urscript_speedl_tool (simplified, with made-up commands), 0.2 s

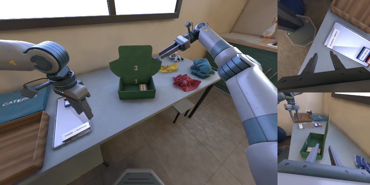R 158 250 645, -84 53 -7, -8 0 100, 43. L -248 363 245, -2 100 -2, -91 0 41, 54. Base. Head 0 43. Camera 507, 0 68 73, 100 0 0

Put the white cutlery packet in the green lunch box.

right: speedl(in_tool([0.001, 0.000, 0.002, 0.00, 0.00, 0.00]), a=5)
right: rq_move(169)
left: speedl(in_tool([0.122, 0.148, 0.129, -0.08, 0.09, 1.41]), a=5)
left: rq_move(148)
set_base([0.000, 0.000, 0.00])
set_head([0.00, 0.00])
